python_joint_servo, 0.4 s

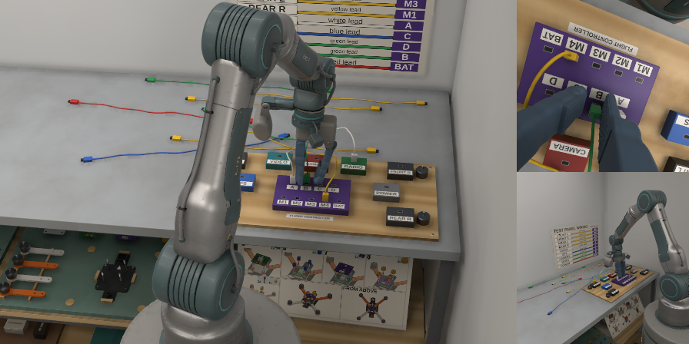R joints 40 23 112 -1 56 -19, 368 -288 827, -15 11 -98, 34 94 5, 21. Torso joints 27. Base. Camera -881 94 1964, 74 -17 -65, -24 -97 -3
arm.servo_j([0.696, 0.404, 1.954, -0.019, 0.971, -0.338])
arm.gripper.move(0.021)
torso.move(0.027)
base.move(0.000, 0.000, 0.000)

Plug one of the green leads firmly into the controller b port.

arm.servo_j([0.698, 0.404, 1.955, -0.017, 0.973, -0.341])
arm.gripper.move(0.000)
